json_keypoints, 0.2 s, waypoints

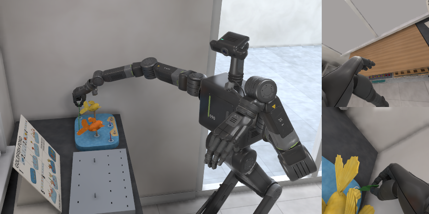R 394 -823 117, -3 -27 -96, 89 -45 9, 0, tips 15 41 124, 16 55 125, 7 45 63, -10 43 56, -22 42 51. L 454 378 483, 0 0 -100, -100 0 0, 96, tips 15 12 123, 21 -106 124, 4 -106 125, -13 -107 122, -28 -104 102. Base. Camera 1133 974 1089, -53 -71 -46, -81 59 3
{"right": {"points": [398.1, -790.9, 232.3, 385.2, -818.3, 115.8, 402.9, -827.3, 117.6], "thumb": [15.1, 41.0, 124.3], "index": [16.2, 54.9, 125.2], "middle": [6.8, 44.8, 63.0], "ring": [-10.5, 43.1, 55.9], "little": [-22.2, 41.6, 50.6]}, "left": {"points": [454.2, 378.6, 602.8, 396.0, 378.4, 482.9, 512.0, 378.4, 482.7], "thumb": [15.1, 12.0, 123.1], "index": [21.1, -105.7, 124.2], "middle": [4.0, -106.2, 125.3], "ring": [-12.5, -106.9, 121.5], "little": [-28.1, -104.4, 102.2]}, "base": [0.0, 0.0, 0.000]}

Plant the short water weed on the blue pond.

{"right": {"points": [398.4, -789.2, 229.4, 386.2, -817.6, 113.0, 403.9, -826.6, 115.0], "thumb": [16.8, 51.2, 120.9], "index": [18.0, 44.2, 121.2], "middle": [6.8, 44.8, 62.8], "ring": [-10.7, 43.3, 55.8], "little": [-21.9, 41.6, 50.5]}, "base": [0.0, 0.1, 0.000]}
